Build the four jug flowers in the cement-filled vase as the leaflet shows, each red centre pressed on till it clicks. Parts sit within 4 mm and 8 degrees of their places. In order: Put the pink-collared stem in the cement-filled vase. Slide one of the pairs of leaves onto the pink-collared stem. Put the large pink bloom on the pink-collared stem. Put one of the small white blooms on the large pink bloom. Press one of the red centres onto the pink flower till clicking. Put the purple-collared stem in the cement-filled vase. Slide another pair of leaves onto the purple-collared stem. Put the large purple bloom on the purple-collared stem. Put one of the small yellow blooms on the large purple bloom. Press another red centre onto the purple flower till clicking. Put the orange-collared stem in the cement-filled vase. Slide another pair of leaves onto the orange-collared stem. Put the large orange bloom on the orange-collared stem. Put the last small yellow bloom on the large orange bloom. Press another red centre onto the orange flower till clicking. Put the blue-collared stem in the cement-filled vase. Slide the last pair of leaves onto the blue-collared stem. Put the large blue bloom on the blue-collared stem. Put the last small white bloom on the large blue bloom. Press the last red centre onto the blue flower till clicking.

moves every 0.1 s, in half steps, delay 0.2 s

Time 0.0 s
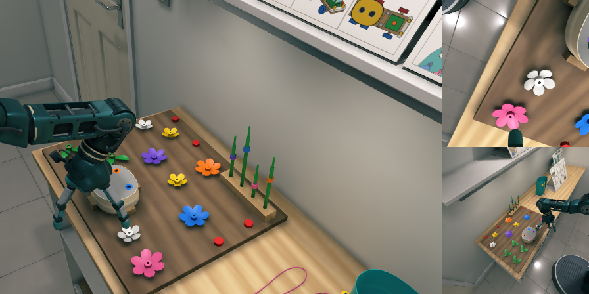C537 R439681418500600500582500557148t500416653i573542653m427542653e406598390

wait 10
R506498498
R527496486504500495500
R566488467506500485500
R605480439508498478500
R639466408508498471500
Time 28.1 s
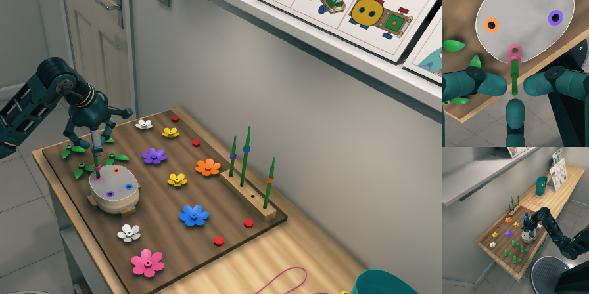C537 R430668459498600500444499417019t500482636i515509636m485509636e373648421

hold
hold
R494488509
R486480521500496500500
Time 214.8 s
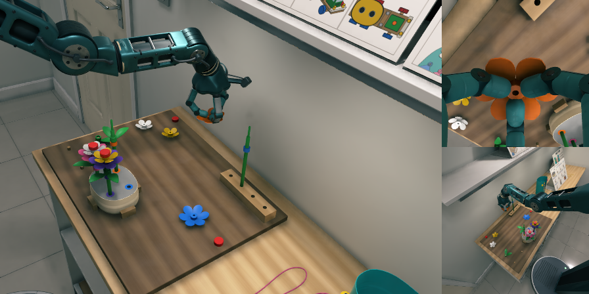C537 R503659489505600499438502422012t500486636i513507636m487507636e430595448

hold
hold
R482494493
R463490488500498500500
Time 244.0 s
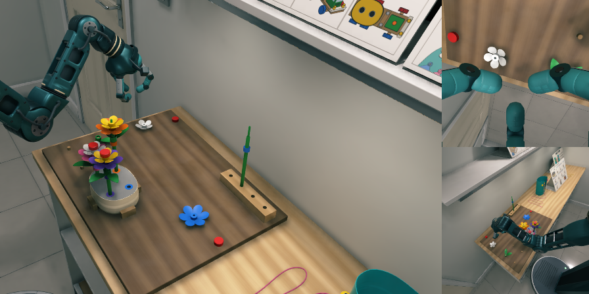C537 R444662516512598516407516468029t500477637i519511637m481511637e394648458

R502542499e499542498
R502540499e500540500
R500538500e500540500
R500538500e500540500
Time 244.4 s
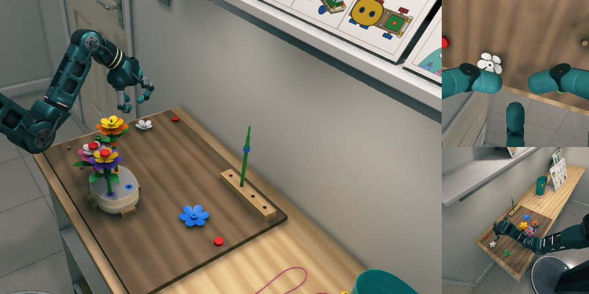C537 R444671516512598516407516468029t500477637i519511637m481511637e393657458

R500538500e500540500
R500540500e500542500
R500542500e500542500
R500542500e499542498
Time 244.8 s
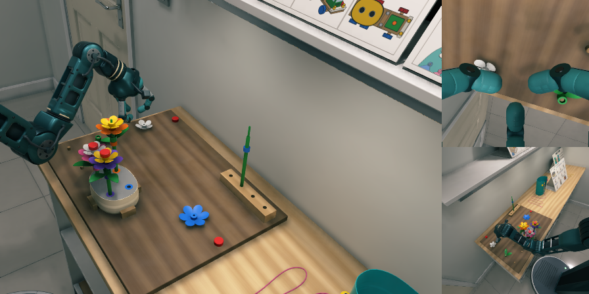C537 R444679516512598516407516468029t500477637i519511637m481511637e394666458

R500540500e499540498
R500536500e500538500
R500530500e501538504
R500520500e502530506
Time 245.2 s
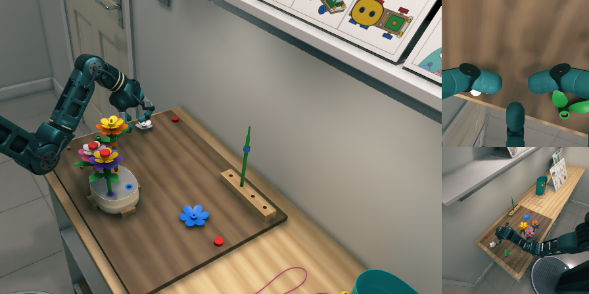C537 R444688516512598516407516468029t500477637i519511637m481511637e394674458

R500512500e502516503
hold
hold
R500498520
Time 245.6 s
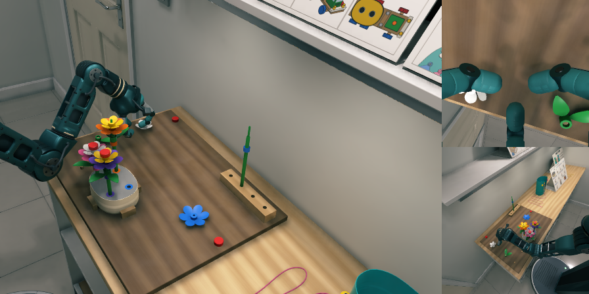C537 R444692516512598516407516468029t500477637i519511637m481511637e394681459

R501498544499496498500
R506496571499490498500
R510494590499484498500
R524492598499480496500
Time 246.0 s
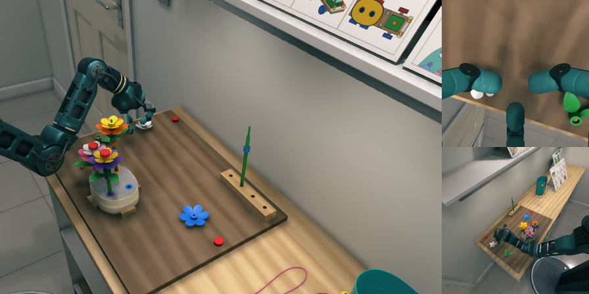C537 R445691522512598515407517466029t500477637i519511637m481511637e395679461

R537492595498478494500
R560492580499476496500
R581490561499476496500
R591494541500480497500
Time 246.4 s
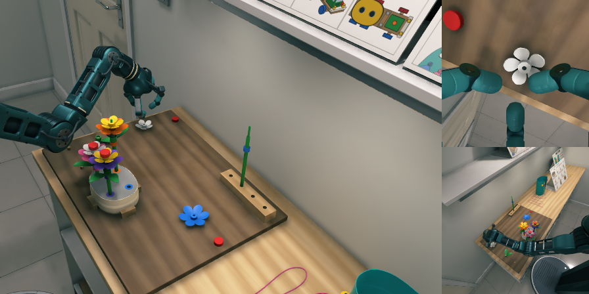C537 R451690543512598514414518452029t500477637i519511637m481511637e399668473

R589500528500486497500
R564510515500492497500
R536518508
R515516504503498498500
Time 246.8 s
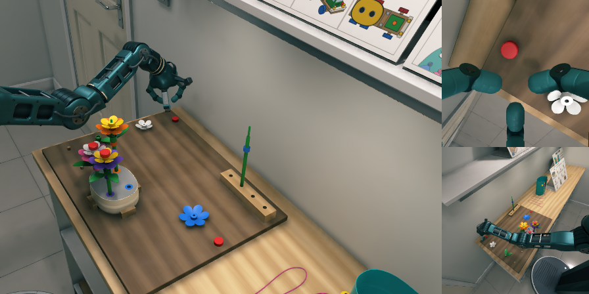C537 R467689550511598514421518442029t500477637i519511637m481511637e410653479

hold
hold
hold
R500520500
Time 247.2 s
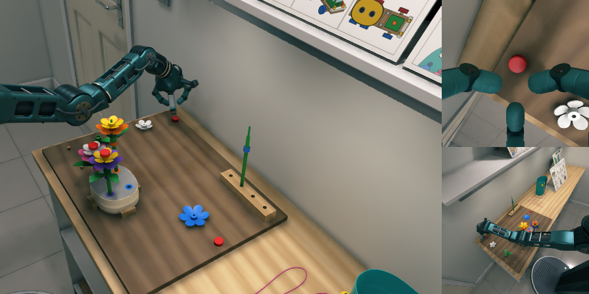C537 R472692552512598516422519440029t500477637i519511637m481511637e413650480

R501540502
R504554505
R506554508
R506544508
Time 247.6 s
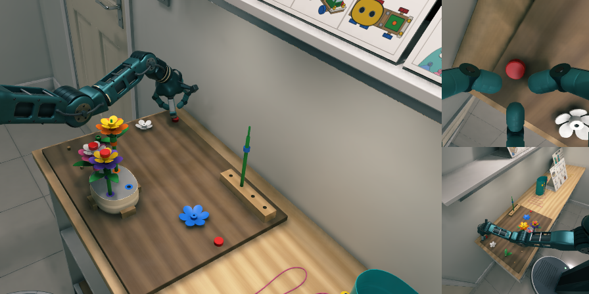C537 R472697552512598516422519441029t500477637i519511637m481511637e413651479

R504530505
R502514503
hold
hold
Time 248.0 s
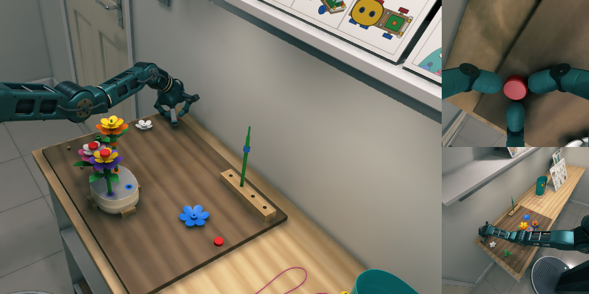C537 R473705553512598516422519441029t500477637i519511637m481511637e413648480

Rt500504500i497498500m503499500
Rt500506500i495497500m504497500
hold
Rt500504500i495497500m504497500
Rt500502498i496498497m504498498
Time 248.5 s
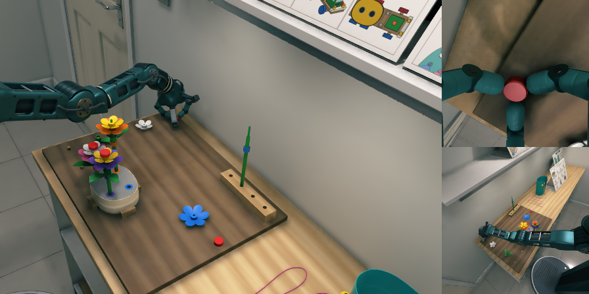C537 R473706553512598516422519441023t500480637i517510637m482510637e414648480

Rt500508494i488493491m511493492
Rt500513489i482489483m518490484
Rt500514489i480489482m519489483
R499498498
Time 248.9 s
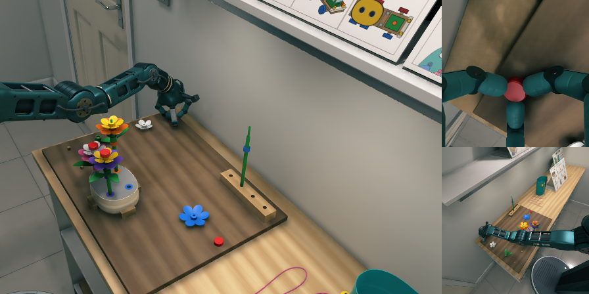C537 R473706553512598516422520441018t500482636i515509637m485509636e414648480

R498486497m519489484
R496472495
R496464495
R496468495
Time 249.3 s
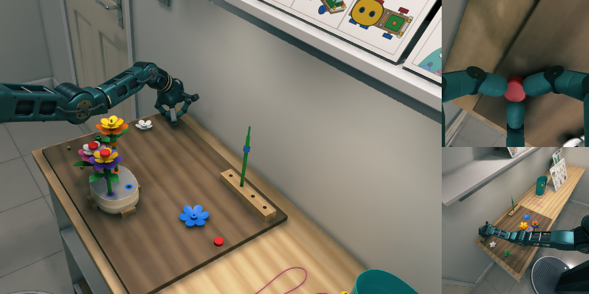C537 R473704553512598516422519441018t500483636i515509636m485509636e413649480

R498482497
R499494498
hold
hold
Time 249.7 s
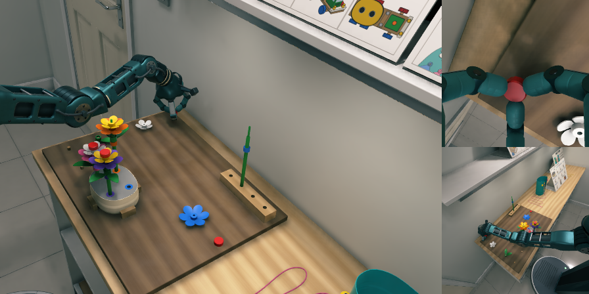C537 R472699552512598516422519441018t500483636i515509636m485509636e413651479

hold
R500494500
R500486500e501484502
R500476500e501470502
R500466500e501462502
R500460500e500460500
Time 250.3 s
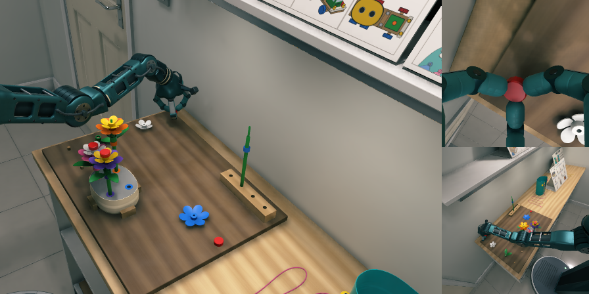C537 R472697552512598516422519441018t500483636i515509636m485509636e413650479

R500450500e501456502
R500446500e503454500
R500448500e503454500
R500452497e503456500
